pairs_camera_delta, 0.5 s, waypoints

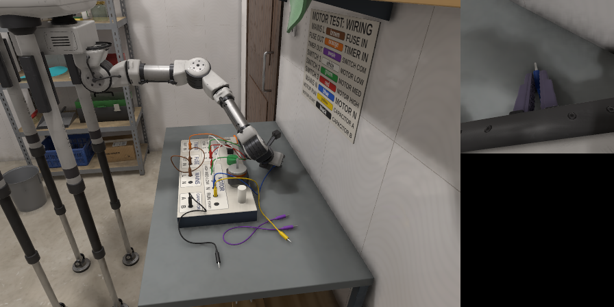R 180 35 1173, 43 24 87, 84 24 -48, 10. Base. Camera 636, -1 -87 -50

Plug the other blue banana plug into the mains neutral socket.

position x=-6 y=-55 z=-42 rotation rx=-4.6 ry=-1.1 rz=-6.7 grip=-10 | base forward=+0 left=+0 turn_left=+0.0
